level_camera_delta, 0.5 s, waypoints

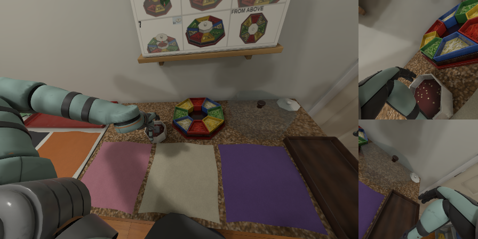R 398 289 124, 0 100 0, 42 0 91, 81, tips 13 -10 103, 18 89 104, 3 89 105. L -152 411 324, 0 100 0, -10 0 -99, 81, tips 13 18 100, 18 -97 100, 3 -97 102. Base. Head 26 36. Camera 1264, -8 74 66, 99 11 0

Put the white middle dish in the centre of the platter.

R500500500 L500505501t500500500i500500500m500500500
